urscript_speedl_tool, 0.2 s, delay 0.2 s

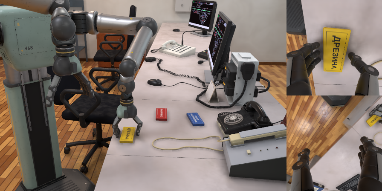R -252 367 891, 0 100 0, 75 0 66, 126, tips 0 -75 145, 23 74 147, 0 74 147, -23 74 147. L -70 647 1139, 1 100 1, 100 -1 -6, 73, tips 0 46 145, 23 -45 147, 0 -45 147, -23 -44 147. Camera 666, 0 38 93, 100 0 0

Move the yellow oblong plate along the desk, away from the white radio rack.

speedl(in_tool([0.000, 0.000, 0.000, 0.00, 0.00, 0.00]), a=5) # right
rq_move(0) # right
set_thumb([0.000, 0.000, 0.000]) # right
set_index([0.000, 0.000, 0.000]) # right
set_middle([0.000, 0.000, 0.000]) # right
set_ring([0.000, 0.000, 0.000]) # right
speedl(in_tool([0.000, 0.000, 0.000, 0.00, 0.00, 0.00]), a=5) # left
rq_move(149) # left
set_thumb([0.000, -0.015, -0.004]) # left
set_index([0.000, -0.001, -0.005]) # left
set_middle([0.000, -0.001, -0.005]) # left
set_ring([0.000, -0.003, -0.005]) # left
